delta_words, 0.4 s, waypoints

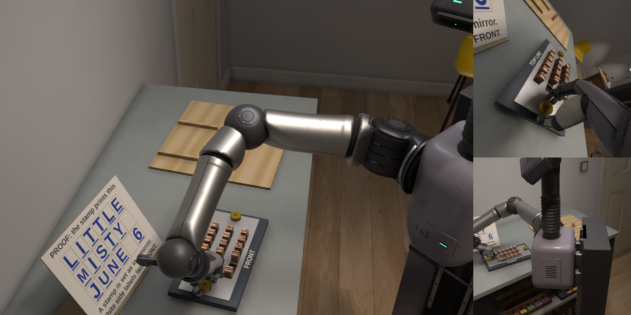R -65 899 748, 0 100 0, 51 0 86, 32, tips 13 17 104, 20 62 105, 5 61 105, -8 34 55. Base. Camera 935, 0 61 80, 100 0 0

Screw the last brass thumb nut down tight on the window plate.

R right 0 cw 4 close 10t500505500i500494500m500495500r500500500 B500500500
